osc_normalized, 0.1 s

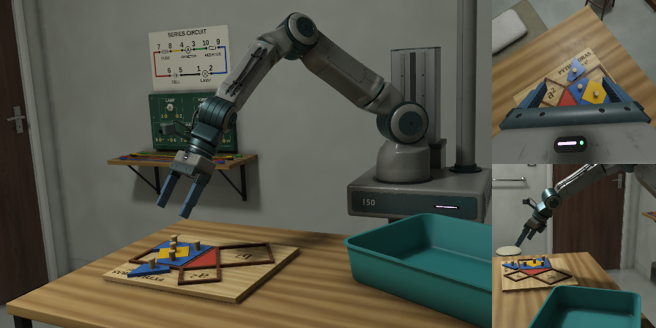R 652 -361 147, 48 -28 -83, -51 -86 0, 110. Base. Camera 1598 325 443, -87 -46 -18, -46 89 -6

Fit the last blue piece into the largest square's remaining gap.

[0.040, -0.004, -0.004, 0.009, 0.007, -0.097, -1.00, 0.000, 0.000, 0.000]
